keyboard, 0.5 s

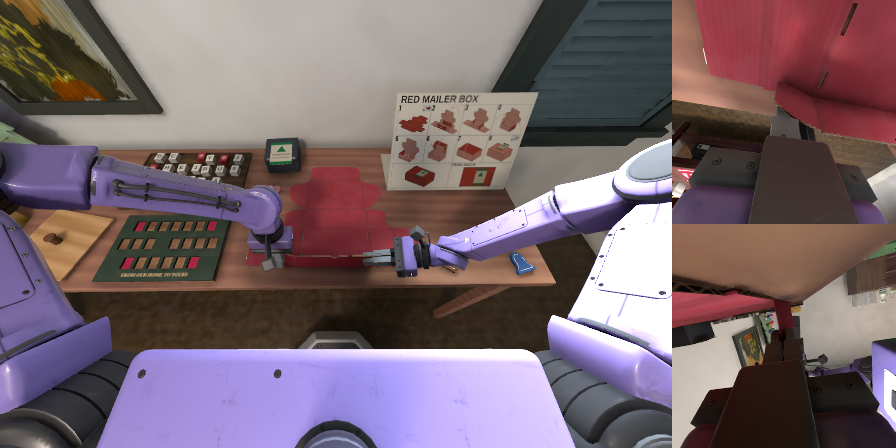R 87 569 241, -95 31 6, -7 -3 -100, 7. L -151 566 234, 0 99 -14, 100 1 1, 0. Base. Head 0 58. Camera 1363, 0 85 53, 100 0 0

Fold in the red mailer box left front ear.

R> x7 L> d64 w27
